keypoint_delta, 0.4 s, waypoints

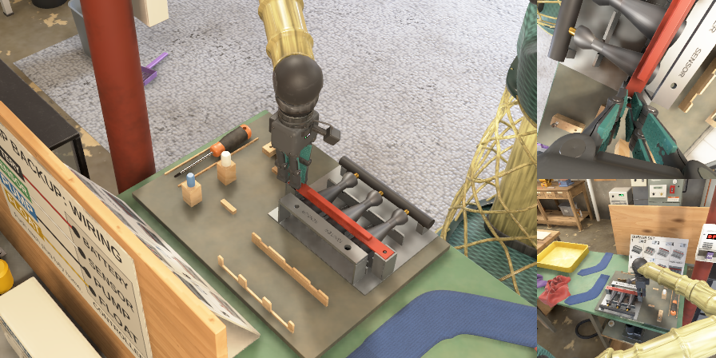R 58 1011 993, 0 100 0, -60 0 -80, 9. Camera 1108, 1 72 70, 100 -1 0

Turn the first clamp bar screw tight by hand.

R507501503502500480498500522
